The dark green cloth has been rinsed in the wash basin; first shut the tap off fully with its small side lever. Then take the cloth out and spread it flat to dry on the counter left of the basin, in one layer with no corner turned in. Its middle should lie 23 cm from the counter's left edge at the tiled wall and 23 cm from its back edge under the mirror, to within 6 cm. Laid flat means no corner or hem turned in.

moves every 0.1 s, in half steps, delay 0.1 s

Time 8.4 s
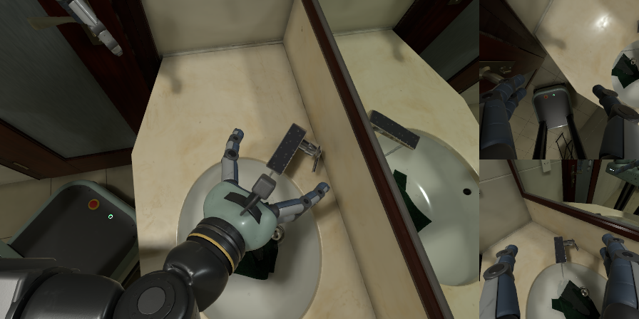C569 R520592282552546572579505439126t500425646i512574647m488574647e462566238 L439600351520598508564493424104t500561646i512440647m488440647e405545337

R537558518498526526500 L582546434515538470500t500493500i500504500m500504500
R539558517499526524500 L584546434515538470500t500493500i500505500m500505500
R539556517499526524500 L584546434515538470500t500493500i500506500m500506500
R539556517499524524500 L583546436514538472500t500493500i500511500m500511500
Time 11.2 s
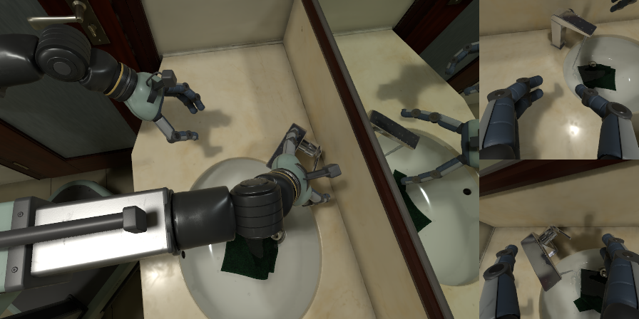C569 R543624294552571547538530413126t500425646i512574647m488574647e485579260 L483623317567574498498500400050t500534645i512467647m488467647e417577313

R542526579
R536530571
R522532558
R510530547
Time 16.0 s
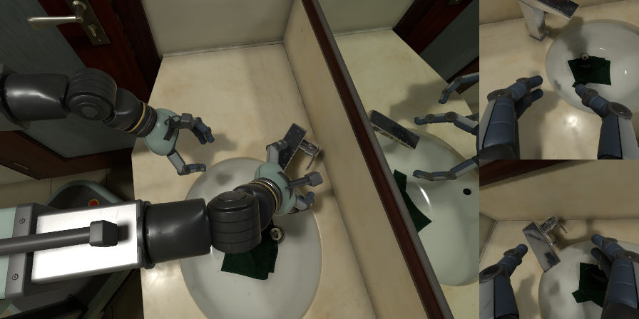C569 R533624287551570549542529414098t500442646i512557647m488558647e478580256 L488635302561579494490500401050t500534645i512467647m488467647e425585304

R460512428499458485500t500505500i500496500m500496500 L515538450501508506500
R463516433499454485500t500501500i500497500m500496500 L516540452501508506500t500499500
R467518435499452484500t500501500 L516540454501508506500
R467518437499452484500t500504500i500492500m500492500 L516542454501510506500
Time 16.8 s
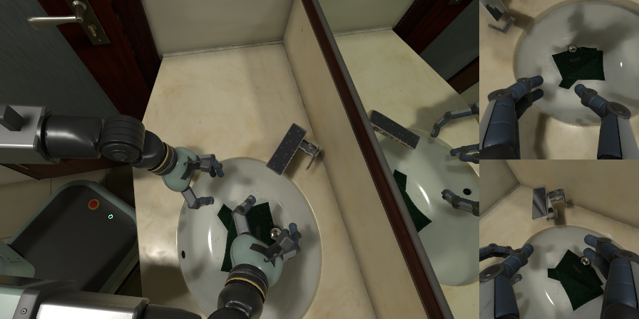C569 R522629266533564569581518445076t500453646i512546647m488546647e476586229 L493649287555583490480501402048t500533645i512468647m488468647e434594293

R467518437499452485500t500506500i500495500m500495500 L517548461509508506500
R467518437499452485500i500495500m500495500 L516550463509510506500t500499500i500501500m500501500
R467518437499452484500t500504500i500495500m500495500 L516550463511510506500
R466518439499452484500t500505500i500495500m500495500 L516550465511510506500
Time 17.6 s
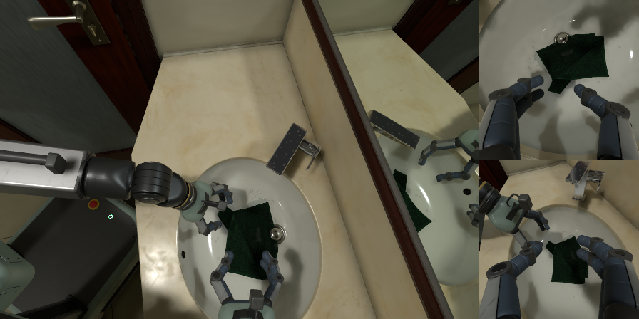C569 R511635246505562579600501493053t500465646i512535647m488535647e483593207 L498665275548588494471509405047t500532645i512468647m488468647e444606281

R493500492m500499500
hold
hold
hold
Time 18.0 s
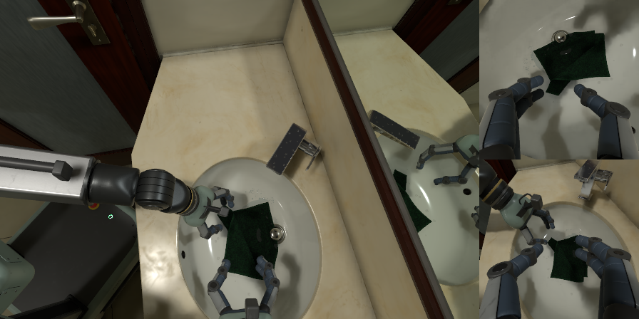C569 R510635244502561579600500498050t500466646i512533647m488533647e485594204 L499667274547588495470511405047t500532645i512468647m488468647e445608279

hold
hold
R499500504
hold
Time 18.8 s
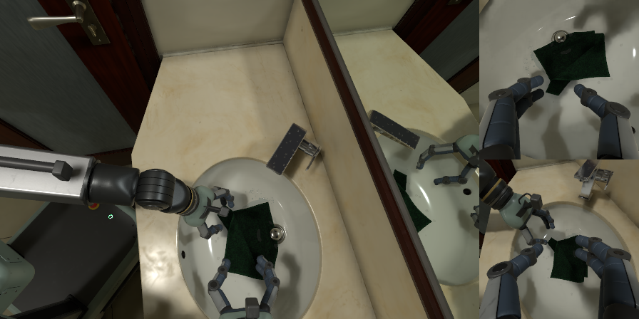C569 R510636245502561579600500498050t500466646i512533647m488533647e485594205 L499667274547588494470510405047t500532645i512468647m488468647e445608279

R500502502 L498502502
R500514502e500516500 L498516502e500518500
R500534502e500536500 L498534502e500536500
R500552502e500554500 L500554502e502554500
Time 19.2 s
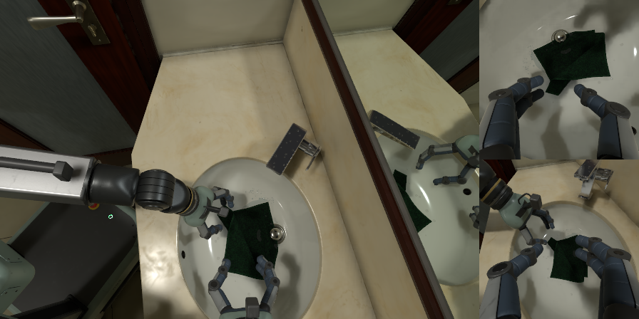C569 R510637245502561579600500498050t500466646i512533647m488533647e485594205 L498669274548588494470510405047t500532645i512468647m488468647e445608279

R500560502e500560500 L500558500e502560500
R500558502e500560500 L500558500e502560500
R498556502e500558500 L500556500e502558500
R498548502e500552500 L500548502e500552500
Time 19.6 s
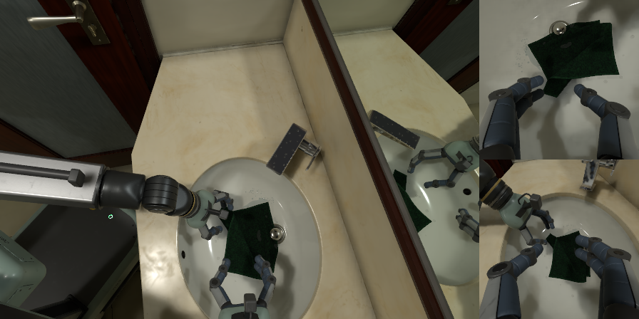C569 R510646245502561579600500498050t500466646i512533647m488533647e485603205 L499678274548588494470510405047t500532645i512468647m488468647e445617279

R498532502e500536500 L500532502e500536500
hold
hold
hold
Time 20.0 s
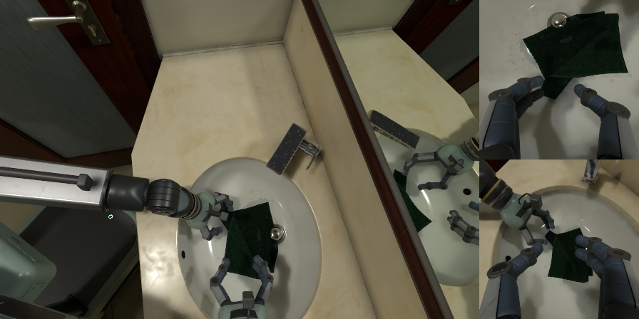C569 R510652245502562579600500498050t500466646i512533647m488533647e485610205 L499683274548588494470510405047t500532645i512468647m488468647e445624279

hold
L503518503
L507534504
L507542504
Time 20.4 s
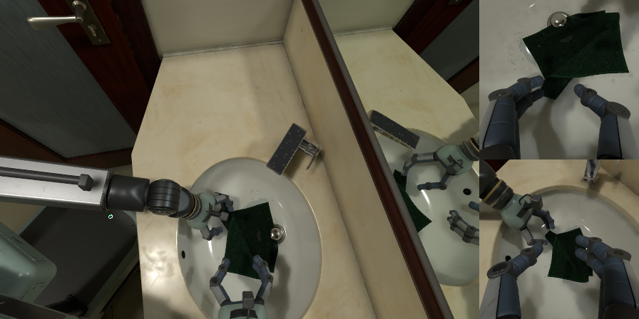C569 R510652245502561579600500498050t500466646i512533647m488533647e485610205 L499685274548588494470510405047t500532645i512468647m488468647e445624279

L503540503
L500532502
L500524502
hold
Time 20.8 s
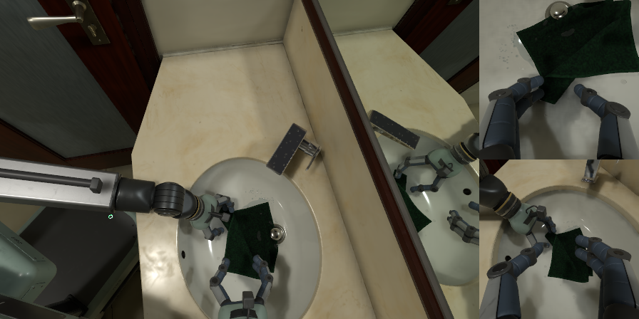C569 R510652245502561579600500498050t500466646i512533647m488533647e485610205 L500691274547588494470510405047t500532645i512468647m488468647e446630279

L500506500
hold
L498502500
hold
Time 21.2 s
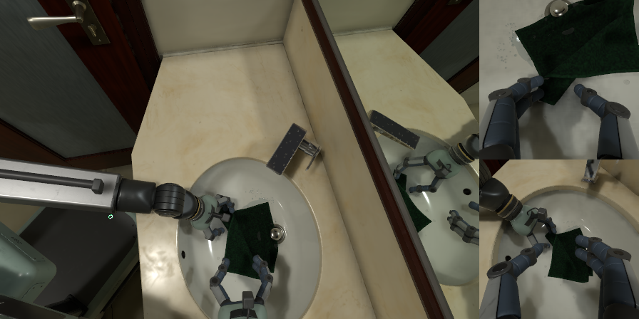C569 R510652245502561579600500498050t500466646i512533647m488533647e485610205 L500692274548588495470511405046t500532645i512468647m488469647e447631279

hold
Lt500501500
hold
Lm500501500
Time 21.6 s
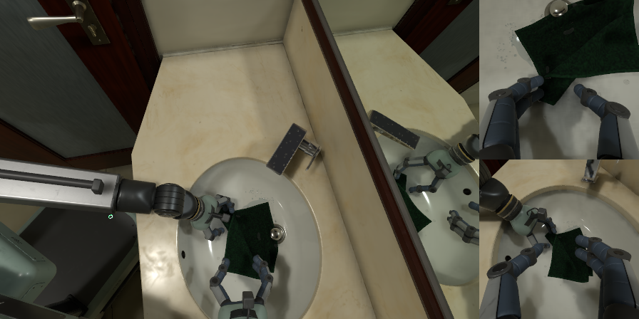C569 R510652245502561579600500498050t500466646i512533647m488533647e485610205 L500692274548588495470511405046t500532645i512468647m488468647e447631279

hold
hold
hold
hold
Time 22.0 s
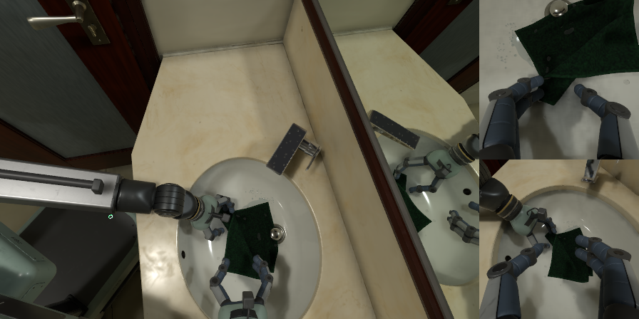C569 R510652245502561579600500498050t500466646i512533647m488533647e485610205 L500692274548588495470511405047t500532645i512468647m488468647e447631279

hold
hold
hold
Lt500501501
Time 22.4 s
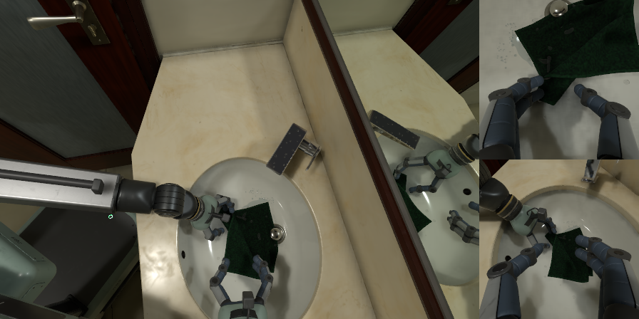C569 R510652245502561579600500498050t500466646i512533647m488533647e485610205 L500692274548588495470511405047t500532645i512468647m488468647e447631279

hold
hold
Lm500501500
hold
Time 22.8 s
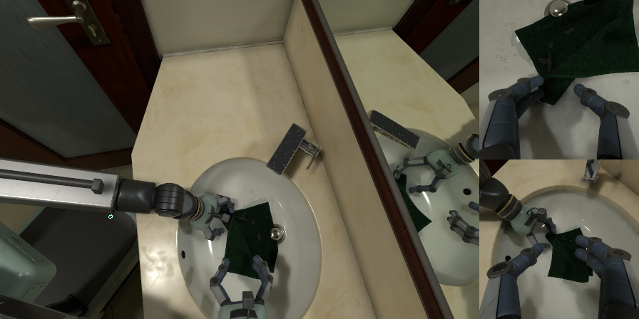C569 R510652245502561579600500498050t500466646i512533647m488533647e485610205 L500692274548588495470511405046t500532646i512468647m488468647e447631279

hold
hold
Lt500502500m500502500
hold
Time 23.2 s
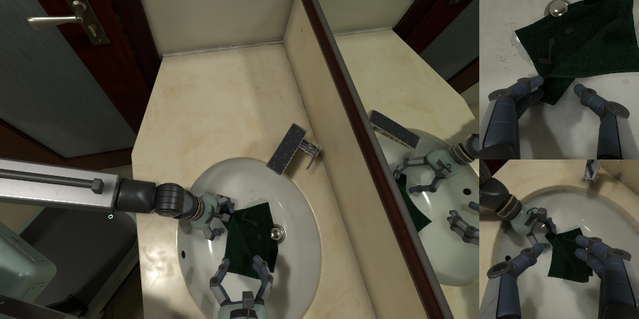C569 R510652245502561579600500498050t500466646i512533647m488533647e485610205 L500692274548588494470510405046t500532646i512468647m488469647e447631279

hold
hold
hold
hold
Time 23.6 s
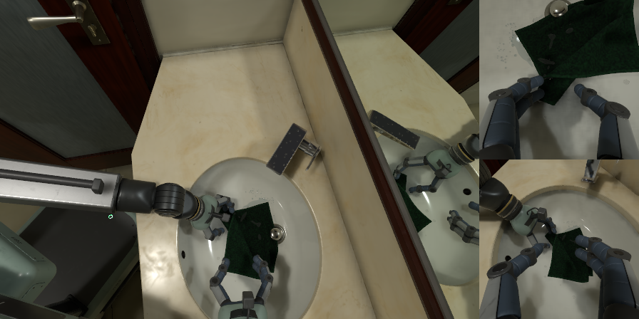C569 R510652245502561579600500498050t500466646i512533647m488533647e485610205 L500692274548588495470511405046t500532646i512468647m488469647e447631279

Lm500501500
hold
hold
hold
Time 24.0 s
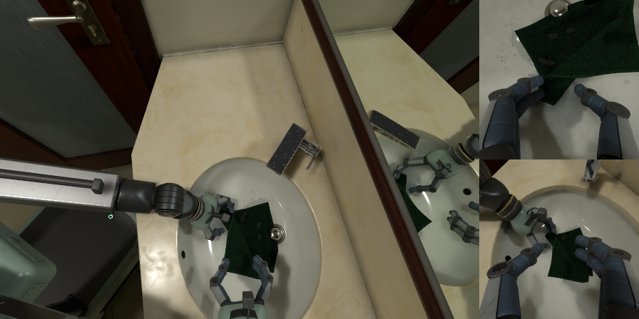C569 R510652245502561579600500498050t500466646i512533647m488533647e485610205 L500692274548588495470511405046t500532646i512468647m488469647e447631279

Lt500501500
hold
hold
hold
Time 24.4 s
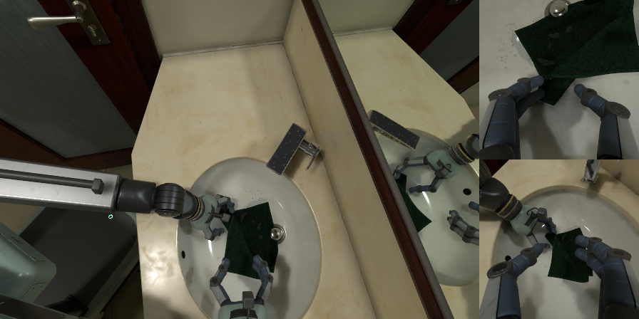C569 R510652245502561579600500498050t500466646i512533647m488533647e485610205 L500692274548588495470511405046t500532646i512468647m488469647e447631279

hold
hold
hold
L498504502m500500499
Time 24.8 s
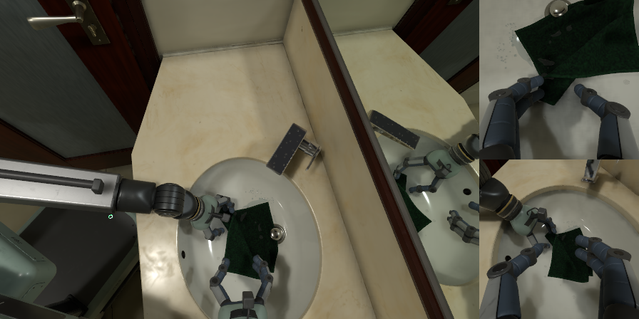C569 R510652245502561579600500498050t500466646i512533647m488533647e485610205 L500692274548588495470511405046t500532645i512468647m488469647e447631279

L498508502t500500499i500501500m500501500
Lt500494499i500505499m500505499
Lt500487497i500511497m500510498
L498506500502500500500t500478493i500517495m500517496
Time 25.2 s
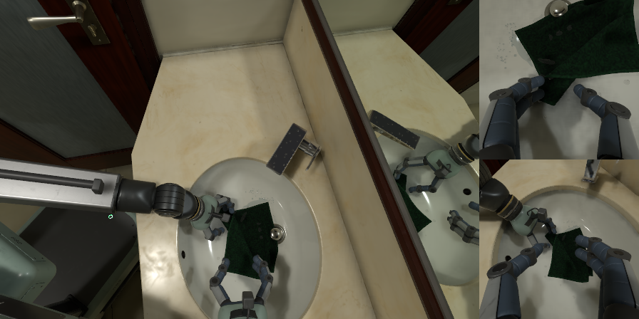C569 R510652245502561579600500498050t500466646i512533647m488533647e485610205 L500692274548588495470511405042t500530645i512471646m488470646e447632279

Lt500475490i500520494m500523494
L496506499502500500500t500481493i500516496m500519496
Lt500493499i500508499m500510499
L498502500502500498500t500504505i500500502m500501502
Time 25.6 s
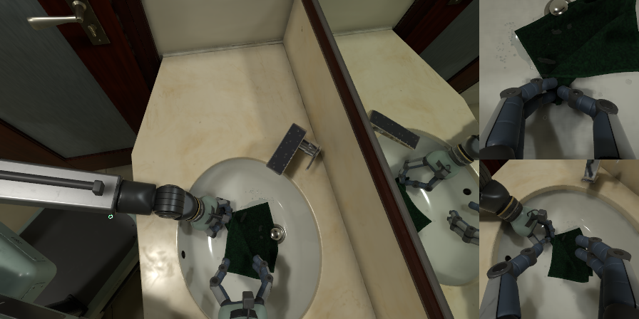C569 R510652245502561579600500498050t500466646i512533647m488533647e485610205 L500693274548588496470512406000t500505636i512491641m488490641e447632278

Lt500507506i500496503m500498503
L498504500504500499500t500508505i500494503m500496503
L498504500t500509504i500493503m500493504
L498504500504500499500t500509503i500493503m500492504
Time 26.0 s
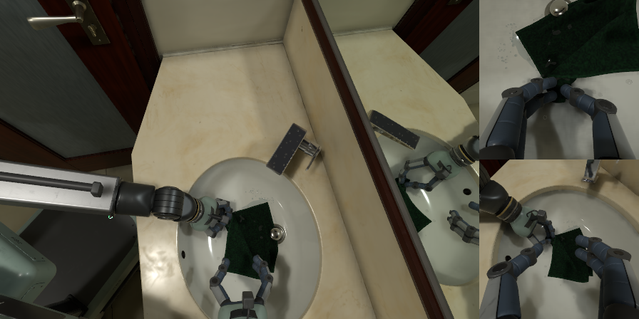C569 R510652245502561579600500498050t500466646i512533647m488533647e485610205 L500692274549587497470514406006t500512643i512487644m488490643e446632278

L498504500504500499500t500505502i500496502
L498502502504500499500
L498502502506500499500t500496499i500503499m500498502
L498500502509500498500t500487496i500510497m500506499
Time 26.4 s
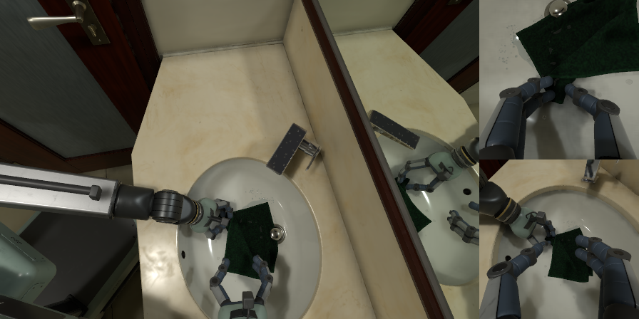C569 R510652245502561579600500498050t500466646i512533647m488533647e485610205 L500692274549587500470517406016t500517645i512483646m488486644e446632276

L498498502511500496500t500478490i500517493m500513495
L498498502509500496500t500477488i500518492m500517493
L498498500507500497500t500483491i500515494m500515494
L498498500504500499500t500492496i500505499m500511496
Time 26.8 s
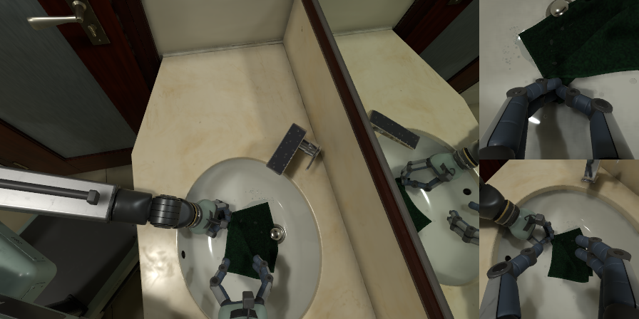C569 R510652245502561579600500498050t500466646i512533647m488533647e485610205 L500692274551586504470522407000t500503640i512497641m488490643e445632274

Lt500497500i500500502m500507499
Lt500499501i500498502m500505499
Li500499501m500506499
Lt500497499i500501500m500507498
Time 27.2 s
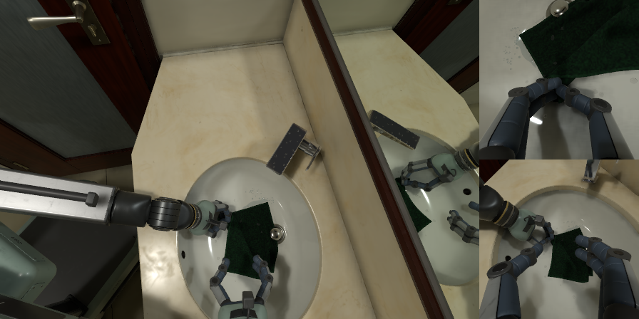C569 R510652245502561579600500498050t500466646i512533647m488533647e485610205 L500692274551586505470524408000t500504641i512495643m488491645e444632273

Lt500496499i500502500
L500498502t500493497i500504498m500509496
Lt500491495i500506497m500512495
Lt500488494i500509496m500514494
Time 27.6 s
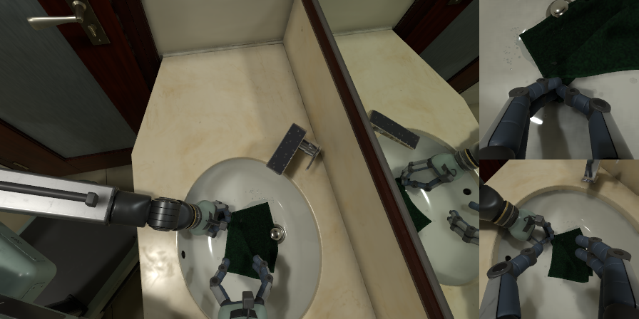C569 R510652245502561579600500498050t500466646i512533647m488533647e485610205 L500692274551586506470524408000t500504642i512496643m488491645e444632273

Lt500493497i500504499m500510496
Lt500496498i500501500m500508497
Lt500495498i500501500
hold
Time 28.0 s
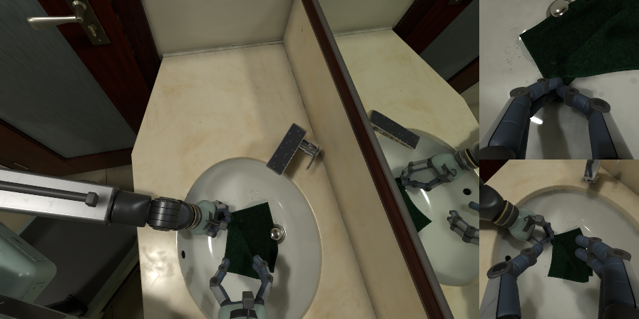C569 R510652245502561579600500498050t500466646i512533647m488533647e485610205 L500692274551586505470524408000t500504642i512497643m488491646e444632273

hold
L500484502i500503499m500509497
L500470502
L500454502498500500500
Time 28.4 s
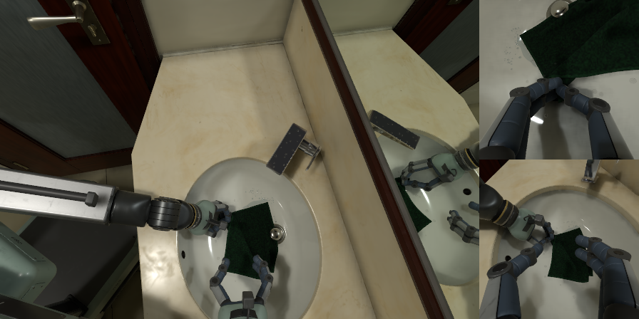C569 R510652245502561579600500498050t500466646i512533647m488533647e485610205 L500691274551586505470524408000t500504642i512497644m488491646e444632273

L500442502496498501500
L501428504487498501500
L503418507479496504500t500494497m500509496
L502408509471496504500
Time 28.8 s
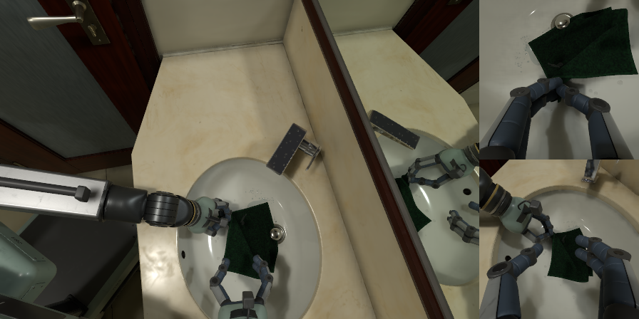C569 R510652245502561579600500498050t500466646i512533647m488533647e485610205 L500682274550586503471520406000t500504642i512497644m488491646e444625274

L502402509469494503500
L502394509471494500500
L503390507476494497500t500492497i500504499m500510496
L501388506483494492500t500490495i500506497m500512495
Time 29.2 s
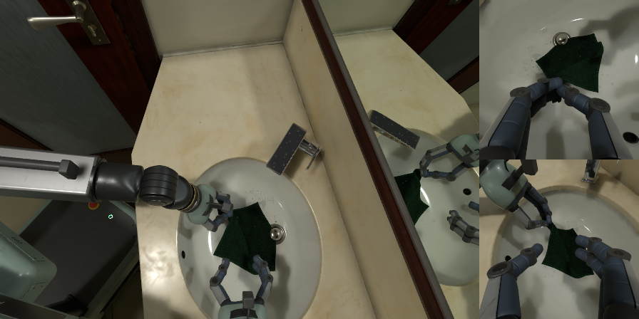C569 R510652245502561579600500498050t500466646i512533647m488533647e485610205 L500667275549587491474505404000t500504643i512497644m488491646e445612281

L499386504490494488500t500487493i500508496m500515493
L500382502493492484500t500485491i500510495m500517492
L498380502496492483500t500482490i500512494m500519491
L498380502496490483500t500480488i500513493m500521490
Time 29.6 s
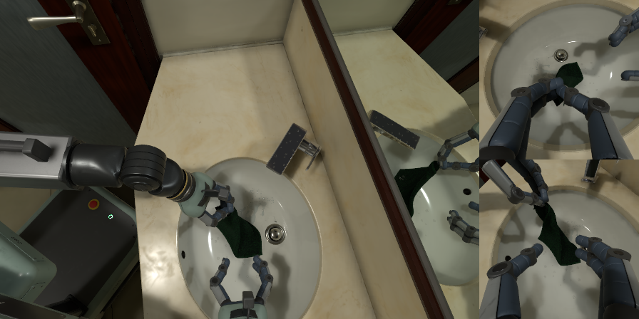C569 R510652245502561579600500498050t500466646i512533647m488533647e485610205 L501649275555583487477500403000t500503643i512498643m488491646e442599284

L498380500496492483500
L498380500496492483500
L498386500497492485500
L498416502498494489500
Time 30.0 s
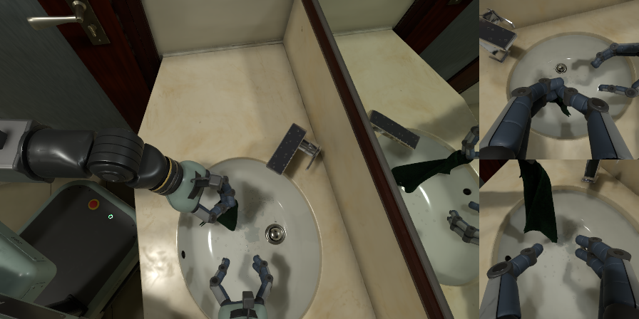C569 R510652245502561579600500498050t500466646i512533647m488533647e485610205 L501630275563577488482500402000t500503642i512499643m488491646e438586283

hold
L500480502
hold
hold
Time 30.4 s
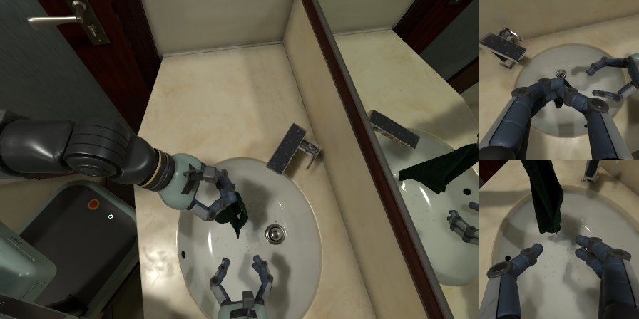C569 R510652245502561579600500498050t500466646i512533647m488533647e485610205 L501622275566575489484500401000t500503642i512499643m488491646e436579283

hold
hold
hold
hold
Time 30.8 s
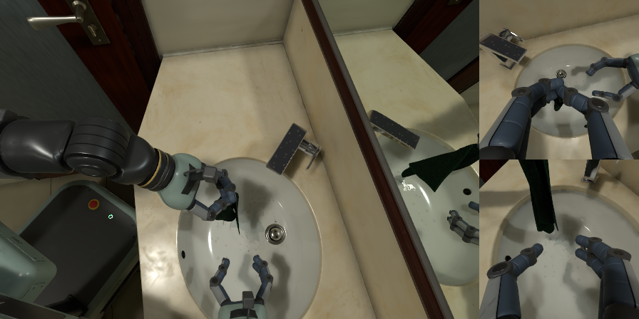C569 R510652245502561579600500498050t500466646i512533647m488533647e485610205 L501622275566575489484500401000t500503642i512499643m488491646e436579283

hold
hold
hold
hold
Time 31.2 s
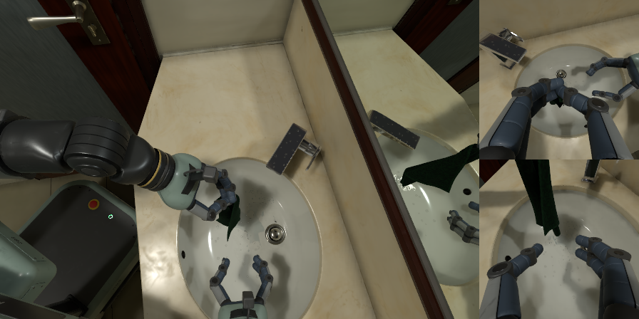C569 R510652245502561579600500498050t500466646i512533647m488533647e485610205 L501622275566575489484500401000t500503642i512499643m488491646e436579283

hold
hold
hold
hold
